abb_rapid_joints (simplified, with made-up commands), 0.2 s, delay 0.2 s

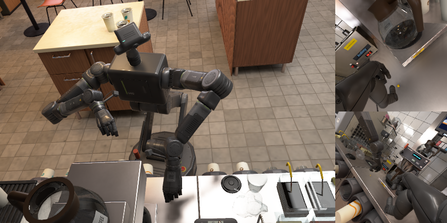R joints 78 36 -57 139 43 -71 51, 414 13 168, 35 35 -87, 61 61 50, 12, tips 17 28 107, 18 66 108, 6 43 75, -10 40 66, -21 39 59. L joints -40 136 30 102 -104 38 -111, 578 305 46, 0 0 -100, -99 -11 0, 11, tips 17 -29 106, 17 -65 108, 6 -43 74, -10 -40 66, -22 -39 60. Torso joints 198. Camera 1057 552 1071, -65 -27 -71, -27 96 -12
T_ROB_R: MoveAbsJ [78.4,36.2,-57.3,138.6,42.9,-71.2,50.6], v10, fine, tool0;
T_ROB_R: g_MoveTo 11.5;
T_ROB_R: Set_thumb [17.3,28.1,106.7];
T_ROB_R: Set_index [17.6,65.8,107.6];
T_ROB_R: Set_middle [6.1,43.4,74.8];
T_ROB_R: Set_ring [-10.0,40.1,65.8];
T_ROB_R: Set_little [-21.0,38.7,59.3];
T_ROB_L: MoveAbsJ [-39.9,135.6,30.2,101.9,-104.1,37.9,-111.0], v10, fine, tool0;
T_ROB_L: g_MoveTo 10.7;
T_ROB_L: Set_thumb [17.1,-28.6,106.2];
T_ROB_L: Set_index [17.4,-65.4,107.6];
T_ROB_L: Set_middle [6.1,-43.2,74.0];
T_ROB_L: Set_ring [-9.9,-40.2,66.1];
T_ROB_L: Set_little [-21.5,-38.9,59.5];
Set_torso [198.1];

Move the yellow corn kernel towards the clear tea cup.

T_ROB_R: MoveAbsJ [78.4,36.2,-57.2,138.6,42.9,-71.2,50.6], v10, fine, tool0;
T_ROB_R: g_MoveTo 12.0;
T_ROB_R: Set_thumb [17.3,28.0,106.7];
T_ROB_R: Set_index [17.3,65.8,107.0];
T_ROB_R: Set_middle [6.0,43.3,74.8];
T_ROB_R: Set_ring [-10.1,40.1,65.5];
T_ROB_R: Set_little [-21.4,38.7,59.2];
T_ROB_L: MoveAbsJ [-42.7,135.3,29.6,101.8,-107.8,34.7,-110.3], v60, fine, tool0;
T_ROB_L: g_MoveTo 10.6;
T_ROB_L: Set_thumb [17.1,-28.4,106.3];
T_ROB_L: Set_index [17.3,-66.0,107.2];
T_ROB_L: Set_middle [6.0,-43.1,73.9];
T_ROB_L: Set_ring [-9.9,-40.2,66.2];
T_ROB_L: Set_little [-21.2,-38.8,60.1];
